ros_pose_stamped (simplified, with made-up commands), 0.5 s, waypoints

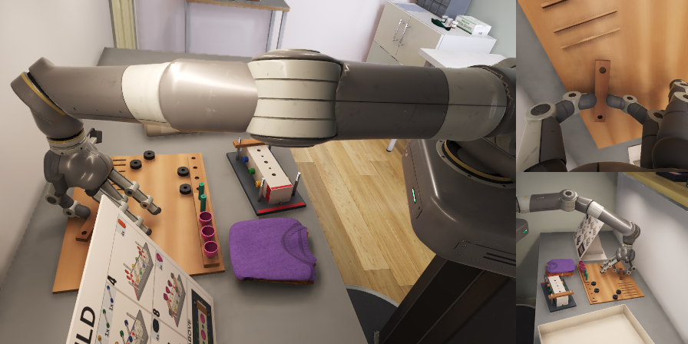R 738 142 20, -9 -1 -100, -99 -14 9, 14, tips 0 -21 158, 30 116 164, 0 17 160, -30 116 164. Camera 367 574 588, 10 -77 -62, -96 -23 14
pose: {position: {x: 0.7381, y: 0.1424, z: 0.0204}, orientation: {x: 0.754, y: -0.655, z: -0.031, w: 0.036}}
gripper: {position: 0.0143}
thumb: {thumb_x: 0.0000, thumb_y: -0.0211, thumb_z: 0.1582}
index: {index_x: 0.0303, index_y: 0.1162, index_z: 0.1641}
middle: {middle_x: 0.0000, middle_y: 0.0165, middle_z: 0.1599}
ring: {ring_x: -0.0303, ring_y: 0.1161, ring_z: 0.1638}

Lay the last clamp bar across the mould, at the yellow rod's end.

pose: {position: {x: 0.7034, y: 0.1215, z: 0.0852}, orientation: {x: 0.817, y: -0.574, z: -0.024, w: 0.037}}
gripper: {position: 0.0000}
thumb: {thumb_x: 0.0000, thumb_y: -0.0139, thumb_z: 0.1544}
index: {index_x: 0.0303, index_y: 0.1015, index_z: 0.1737}
middle: {middle_x: 0.0000, middle_y: 0.0046, middle_z: 0.1539}
ring: {ring_x: -0.0303, ring_y: 0.1012, ring_z: 0.1736}
